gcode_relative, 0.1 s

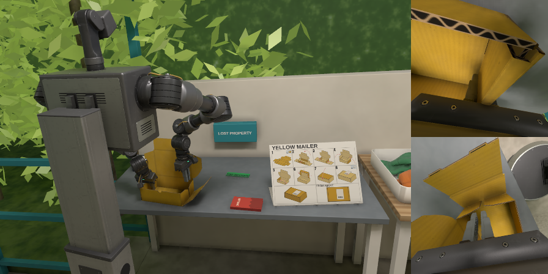R 451 -112 901, 12 -1 -99, -98 17 -11, 8. L 482 129 800, 43 0 -90, 0 100 0, 9. Base. Camera -863 -779 1624, 87 36 -33, 36 -93 -8

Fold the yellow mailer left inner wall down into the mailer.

T1 G91 G1 X-3.0 Y-6.9 Z6.2 A0.3 B1.8 C-6.6 S0.2
T2 G91 G1 X0.0 Y0.0 Z0.0 A0.0 B0.0 C0.0 S4.4
